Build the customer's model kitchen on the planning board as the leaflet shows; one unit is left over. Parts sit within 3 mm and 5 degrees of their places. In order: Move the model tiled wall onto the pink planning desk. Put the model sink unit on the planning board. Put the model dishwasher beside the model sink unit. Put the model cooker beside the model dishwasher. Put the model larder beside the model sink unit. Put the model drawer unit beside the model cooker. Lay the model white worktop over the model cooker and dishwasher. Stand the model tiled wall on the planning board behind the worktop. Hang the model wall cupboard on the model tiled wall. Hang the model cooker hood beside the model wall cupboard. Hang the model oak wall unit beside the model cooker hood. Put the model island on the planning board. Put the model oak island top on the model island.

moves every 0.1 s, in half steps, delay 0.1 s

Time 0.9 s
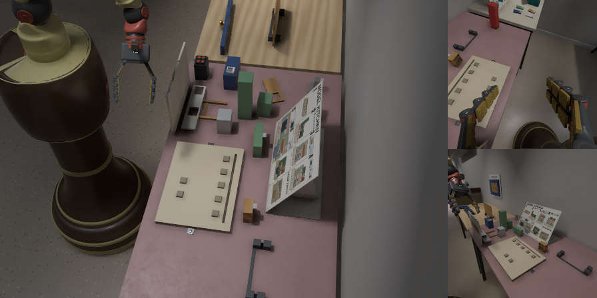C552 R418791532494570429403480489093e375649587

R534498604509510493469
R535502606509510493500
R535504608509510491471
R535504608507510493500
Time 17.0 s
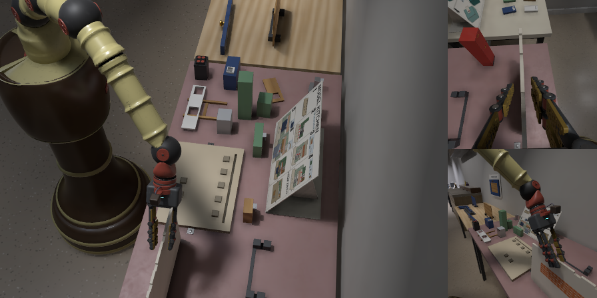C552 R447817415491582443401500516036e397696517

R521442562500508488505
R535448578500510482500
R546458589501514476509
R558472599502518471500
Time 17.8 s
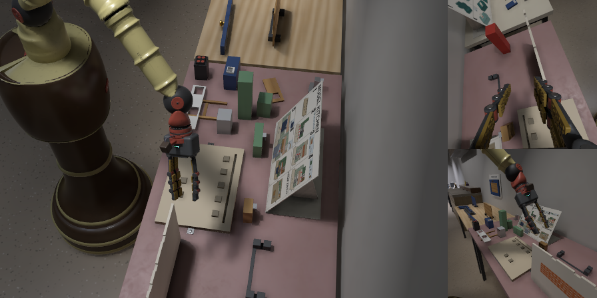C552 R466802448505582444410528532049e398677538

R568492602510518470504
R569492604510518470500
R569492604512518472504
R571492603514518472500
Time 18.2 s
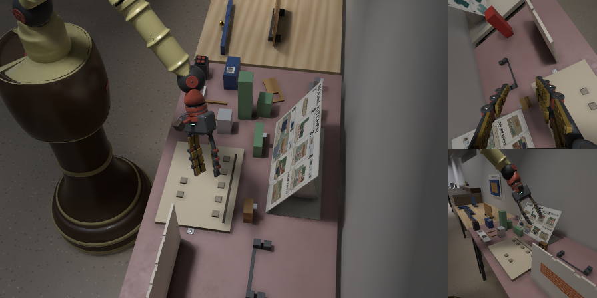C552 R481801469515583447423543546056e401675548

R568494602517518474504
R566494598515518476500
R563490592515516478504
R563492594517516477500
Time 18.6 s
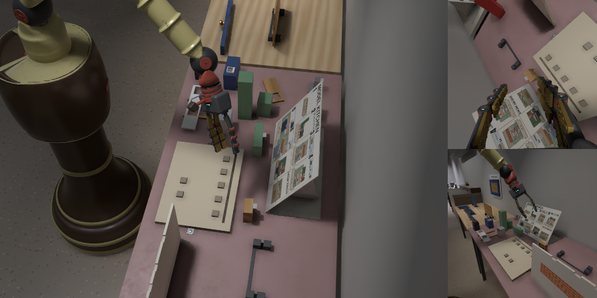C552 R496800490524585452439551560063e405675557

R564492596519518477504
R566492598519518479500
R566492598519518479503
R566492600520518481500
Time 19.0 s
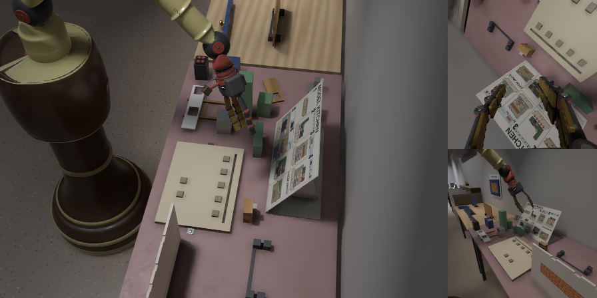C552 R510799509531586459456551574070e409675565

R566492600522518481500
R566492602522518483500
R569492604524520483500
R569490604524520485500
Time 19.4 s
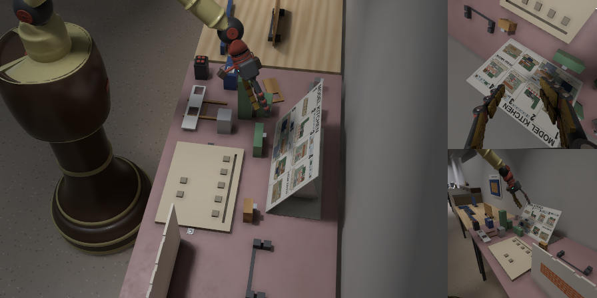C552 R525799530537586466474545586073e414678572

R566492602524518485500
R566492602524518487500
R566492600527520488500
R568490600527520488500
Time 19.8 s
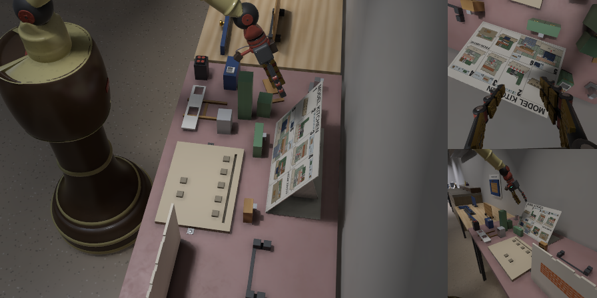C552 R540798551542587475492531595073e420683580

R566492600525518491500
R564492600525518493500
R564492596525518493500
R556492581523516493500
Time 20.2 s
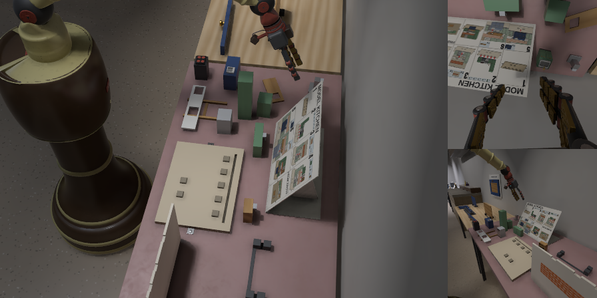C552 R555797572545588484508514599073e427691587

R543494565518514496500
R523494537512508498500
R508494515
R498494498502500498500
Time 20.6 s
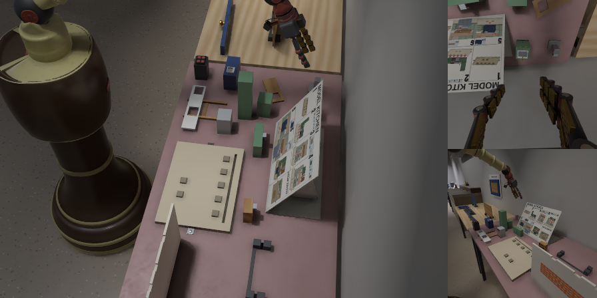C552 R565796587545589491518501598073e433700592

hold
hold
hold
R498498498
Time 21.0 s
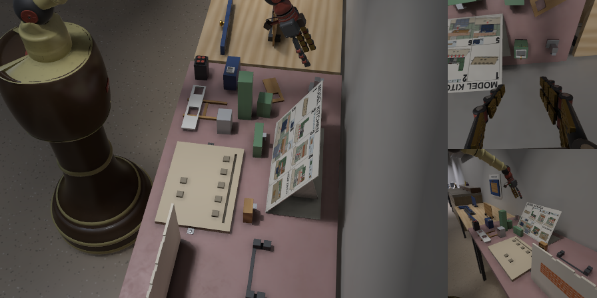C552 R565796587546588491518500598073e433700592

hold
R497496496
R495496493
hold
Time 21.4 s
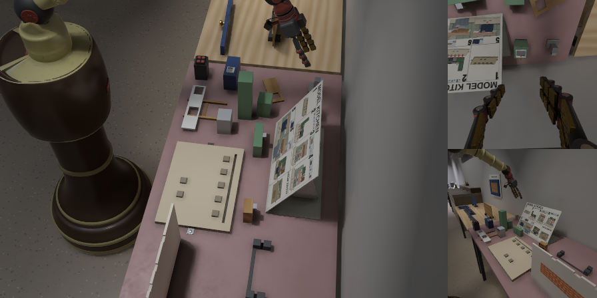C552 R565796587546588491518500598073e433700592

hold
hold
R498498498
R498504498e512530500
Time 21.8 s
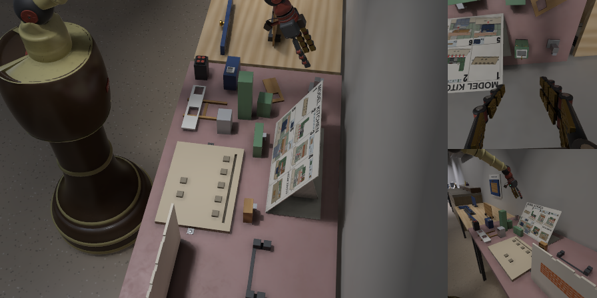C552 R565796586546588491518500598073e433700592

R496516499e512540500
R496528499e512552500
R496540499e512560500
R498538498e512560500
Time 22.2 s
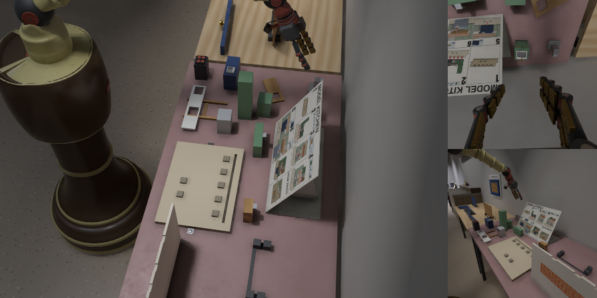C552 R565800586546588491518500598073e433703592

R498532498e510558499
R498530498e510558499
R496530499e510558499
R496532499e510558499
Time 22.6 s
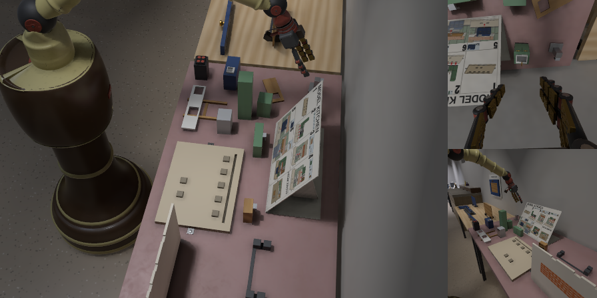C552 R565808586546588491518500598073e433711592

R496530499e510556501
R496530499e510556499
R498528498e510556501
R498528498e510556499
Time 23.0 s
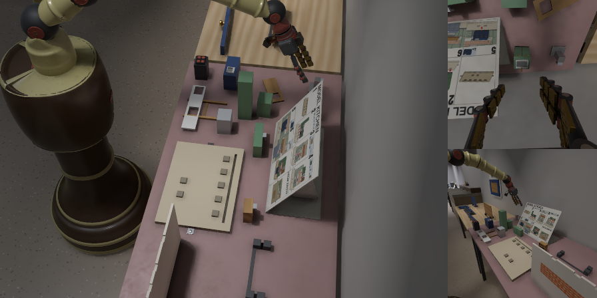C552 R565816586546588491518500598073e433718592

R498530498e510556499
R496528499e510554499
R496530499e510554499
R498526498e510552499
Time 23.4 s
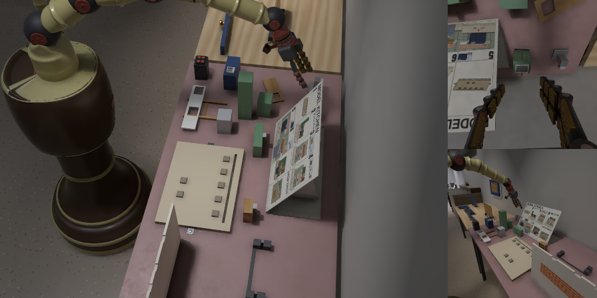C552 R565823586546588491518500598073e433726592

R498524498e510552499
R498524498e508552499
R496528499e508554499
R496530499e510554499
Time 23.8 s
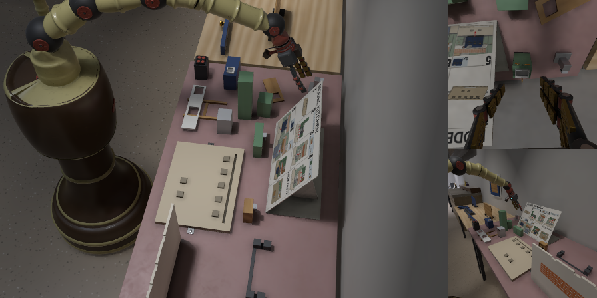C552 R565829586546588491518500598073e433732592

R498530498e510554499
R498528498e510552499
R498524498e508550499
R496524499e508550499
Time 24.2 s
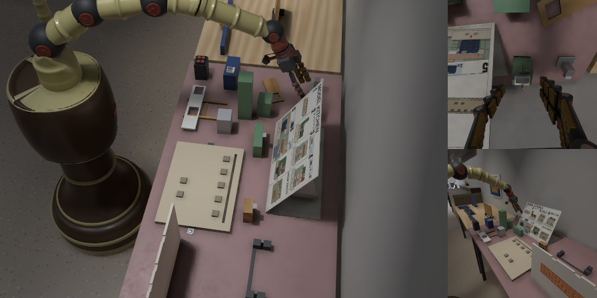C552 R565836586546588491518500598073e433739592

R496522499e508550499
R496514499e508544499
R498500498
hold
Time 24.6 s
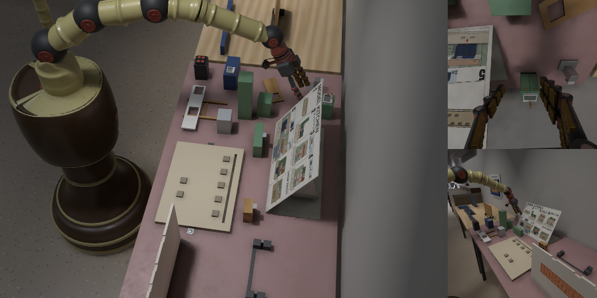C552 R565841586546588491518500598073e433745592

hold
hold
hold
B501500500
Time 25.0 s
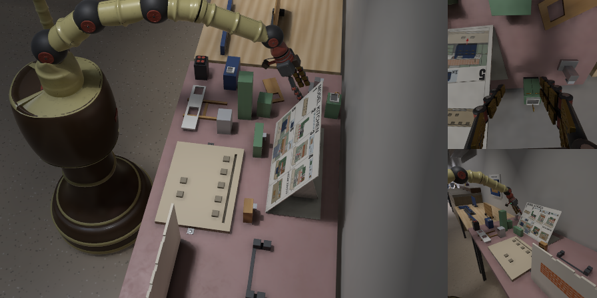C552 R565841586546588491518500598073e433745592

B506501500
B513503500
B520505500
B525506500
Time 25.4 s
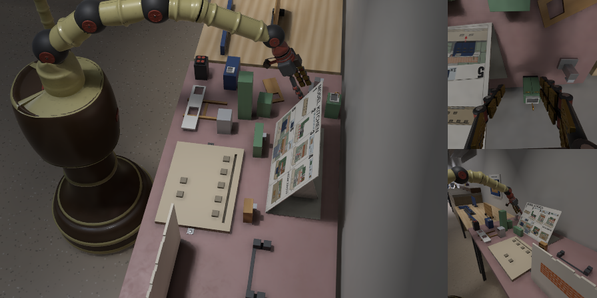C552 R567840586546588491518500598073e436745592

B528506500
B527506500
B525505500
B521504500
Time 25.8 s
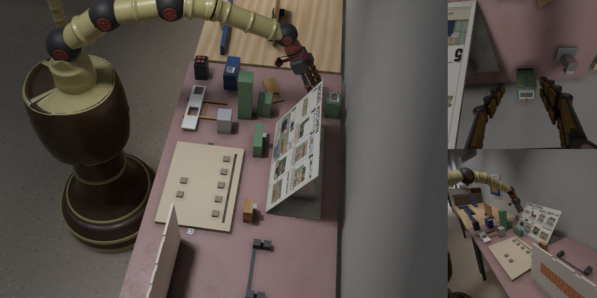C552 R579842590546588491518500598073e446745595

B514503500
B507502500
hold
hold
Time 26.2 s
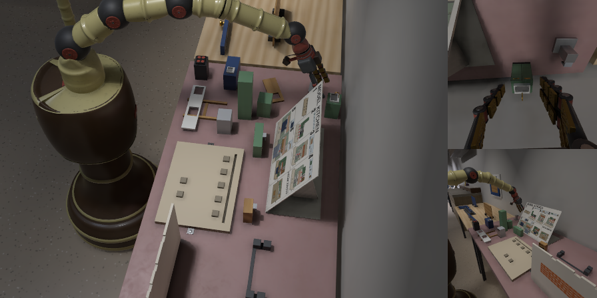C552 R585841591546588491518500598073e452744596

hold
hold
hold
hold
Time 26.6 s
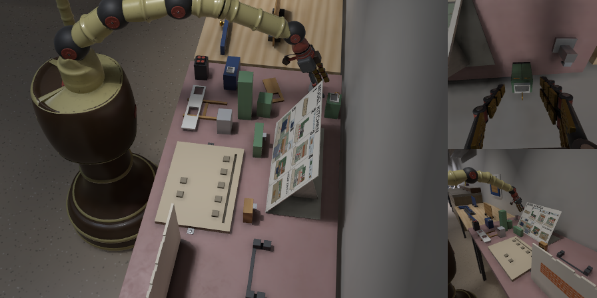C552 R585841591546588491518500598073e453745596

hold
hold
hold
hold
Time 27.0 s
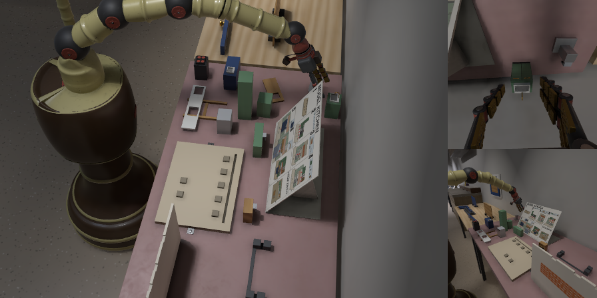C552 R585841591546588491518500598073e453745596

R500500498499500496500
R502506498499502492505
R507516495498502486500
R513524494497504480508
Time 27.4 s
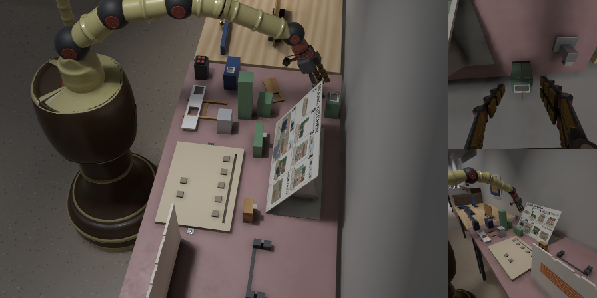C552 R585842591548587491519500598073e452745597

R517530494497504478500
R520530495498502482500
R524534495498500488500
R529540494
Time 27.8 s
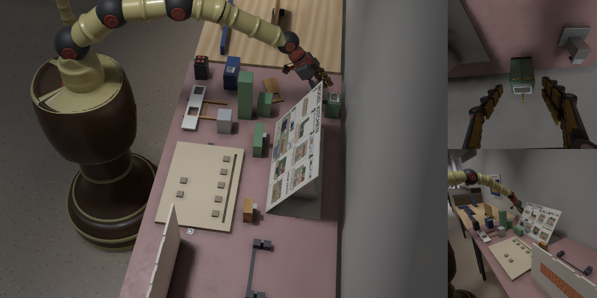C552 R589848590559580488521500598081e452748597

R531544492
R531540490500500498487
R519526493
R508510497
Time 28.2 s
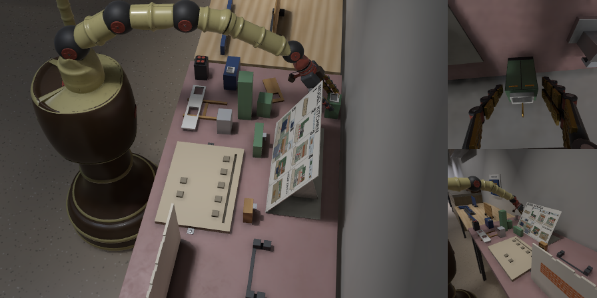C552 R597857588560579487521500598081e457760596

R500498498
R498496498
R498496498500500500481
hold
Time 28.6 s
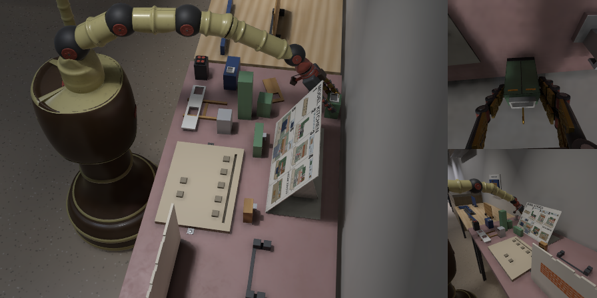C552 R598859588561578487521499598068e458763596

hold
hold
hold
hold
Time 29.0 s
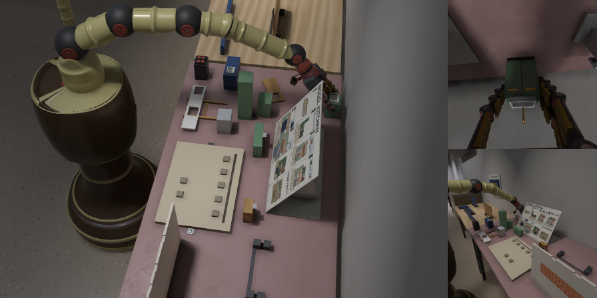C552 R598859588561578487521500598059e458764596

hold
hold
R496492499
R496486499
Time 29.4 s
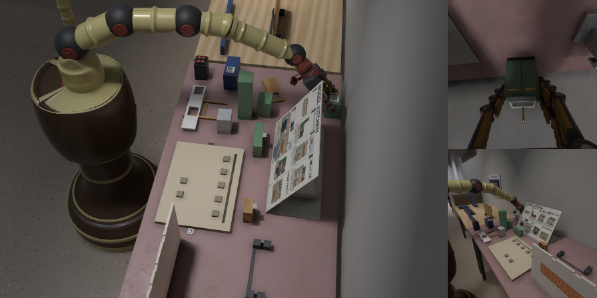C552 R598859588561578487521500598058e458764596

R494466499
R488446500
R472432502
R452432505
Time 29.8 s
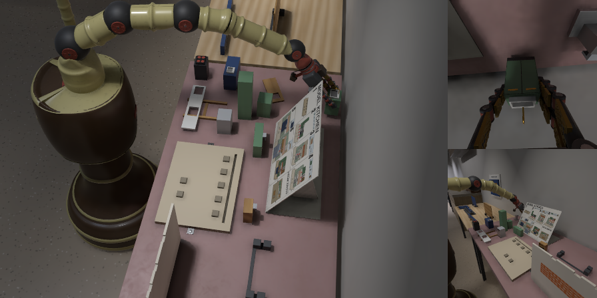C552 R597852588561578487521499598058e457759596

R432430507
R418430507
R408430507500500502500
R404432507
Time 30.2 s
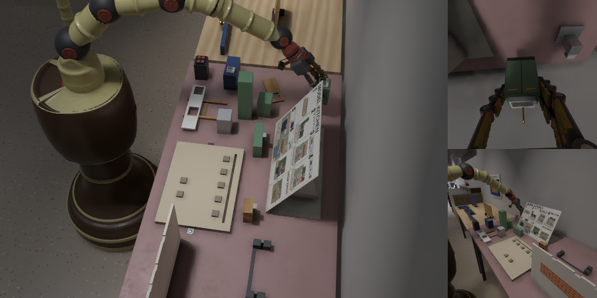C552 R582838590562577488521499598058e447739597

R402432503500498502500
R399434498
R399434486
R403434473
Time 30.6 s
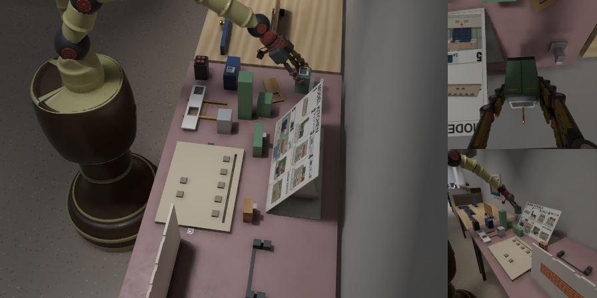C552 R562825591563577489519499598058e430719597

R414440459501500504500
R422448446
R428454431
R431458421500500502500
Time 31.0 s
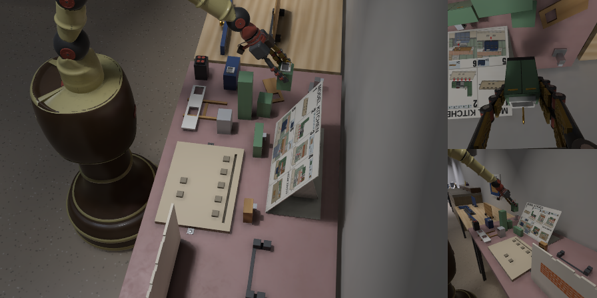C552 R544813582562578489519499598058e414704594

R428468415
R426480415
R420494418
R416504421498498500500
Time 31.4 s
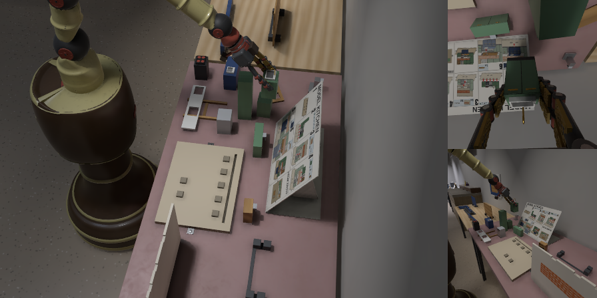C552 R529808566562578489519499598058e402695588

R415516423
R415522425
R417534423500500502500
R420542418
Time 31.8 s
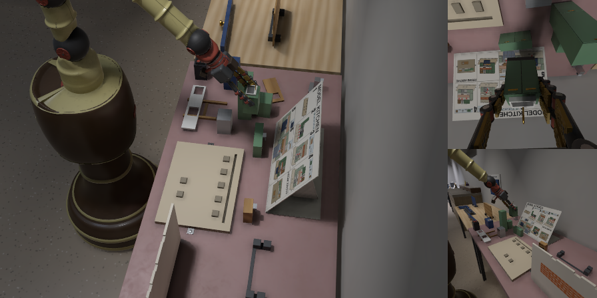C552 R512812550562578490517499598058e390695584

R428552413
R435556410498500500500
R443562409498498500500
R452564412
